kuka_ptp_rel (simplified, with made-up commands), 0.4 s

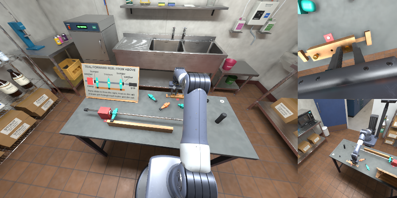R joints -3 63 46 0 71 2, 679 31 891, 0 0 -100, -1 100 0, 27. Torso joints 502. Base. Head 8 48. Camera 20 165 1526, 66 9 -74, 14 -99 0

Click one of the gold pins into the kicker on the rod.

PTP_REL {A1 -0.07, A2 0.09, A3 -0.07, A4 -0.03, A5 0.07, A6 -0.42}
GRIP(0.0)
